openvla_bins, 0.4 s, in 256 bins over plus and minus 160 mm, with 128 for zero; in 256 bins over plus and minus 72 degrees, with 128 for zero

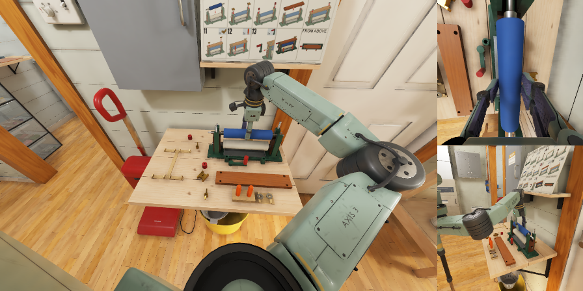R 125 -62 640, 1 63 78, 7 -78 62, 43. Base. Head 21 43. Camera 539, 0 -73 -69

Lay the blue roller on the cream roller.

127 139 138 128 128 128 69 128 128 128 128 128
